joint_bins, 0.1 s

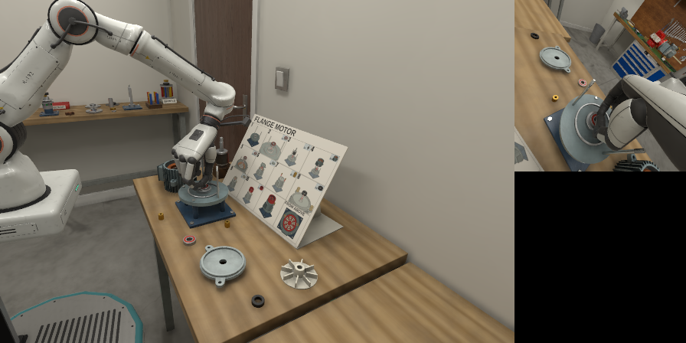R joints -4 35 89 -55 107 118, 562 -61 83, -1 -1 -100, -78 -63 1, 0, tips 24 57 154, 27 72 155, 9 62 94, -14 58 83, -30 58 75. Torso joints 504. Base. Camera 458 -889 512, 30 86 -41, 95 -32 3

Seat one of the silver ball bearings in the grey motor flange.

128 128 128 128 128 128 0 128 128 128 128 128 128 128 128 128 128 128 128 128 128 128 128 128 128 128
